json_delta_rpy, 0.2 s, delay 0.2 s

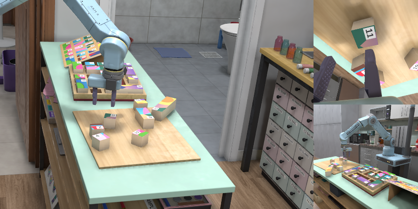R 636 -79 96, 0 0 -100, 100 -9 0, 48. Base. Camera 678 -1659 763, 6 92 -39, 99 -3 10

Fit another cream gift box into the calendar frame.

{"arm": {"position": {"x": -0.2, "y": -3.5, "z": 0.3}, "rotation": {"roll": 0.0, "pitch": 0.0, "yaw": -16.8}}}
